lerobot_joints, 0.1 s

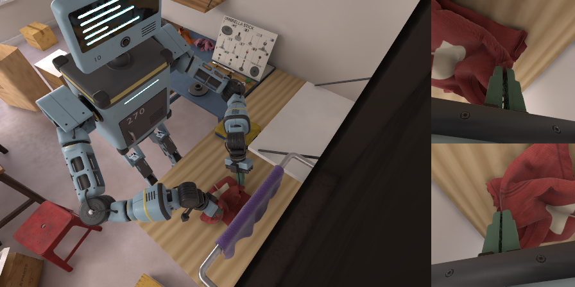R joints 74 30 -68 89 -123 65 -33, 577 -97 896, 36 32 -88, -93 10 -35, 1. L joints 71 25 -66 89 -130 69 -27, 571 68 892, 38 -30 -87, 92 16 35, 4. Torso joints 481. Base. Camera 813 -345 1854, -39 43 -81, 77 63 -4
{"right_j1.pos": 74.1, "right_j2.pos": 29.9, "right_j3.pos": -68.3, "right_j4.pos": 89.1, "right_j5.pos": -123.3, "right_j6.pos": 65.3, "right_j7.pos": -33.3, "right_grip.pos": 1, "left_j1.pos": 71.4, "left_j2.pos": 25.3, "left_j3.pos": -65.8, "left_j4.pos": 89.3, "left_j5.pos": -130.0, "left_j6.pos": 68.6, "left_j7.pos": -27.4, "left_grip.pos": 3, "t1.pos": 481.3, "forward.pos": 0.0, "left.pos": 0.0, "turn_left.pos": 0.0}

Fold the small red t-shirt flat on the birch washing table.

{"right_j1.pos": 75.1, "right_j2.pos": 32.7, "right_j3.pos": -67.5, "right_j4.pos": 95.9, "right_j5.pos": -122.5, "right_j6.pos": 69.4, "right_j7.pos": -30.0, "right_grip.pos": 0, "left_j1.pos": 72.4, "left_j2.pos": 27.5, "left_j3.pos": -65.2, "left_j4.pos": 96.1, "left_j5.pos": -129.3, "left_j6.pos": 73.2, "left_j7.pos": -24.0, "left_grip.pos": 2, "t1.pos": 481.3, "forward.pos": 0.0, "left.pos": 0.0, "turn_left.pos": 0.0}
